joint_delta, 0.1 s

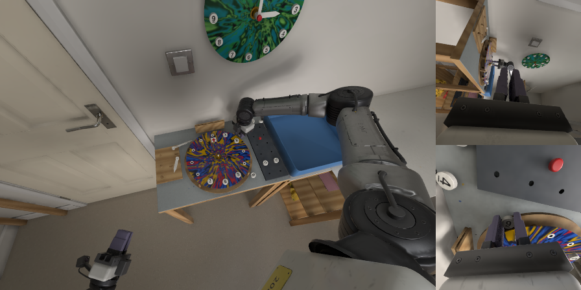R joints 61 68 -86 96 75 -68 126, 462 -448 33, 0 -1 -100, -100 10 0, 22. L joints 70 59 -124 118 81 43 -115, 418 164 118, 57 -82 2, -1 1 100, 8. Torso joints 467. Base. Head -43 59. Camera 209 -46 692, 37 -35 -86, -69 -73 0

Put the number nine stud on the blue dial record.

R525488508540497459446478 L501501500500499500501501 B500500500 E500500
